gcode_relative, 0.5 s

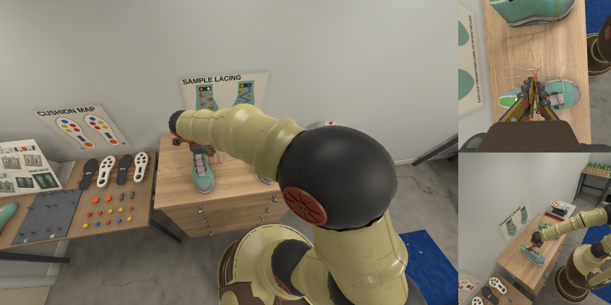R 490 199 1109, 25 -24 -94, -96 4 -27, 2. Camera 43 189 1733, 57 -9 -82, -16 -99 1

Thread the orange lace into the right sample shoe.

G91 G1 X17.5 Y31.5 Z-8.8 A0.7 B-1.7 C-4.0 S0.0
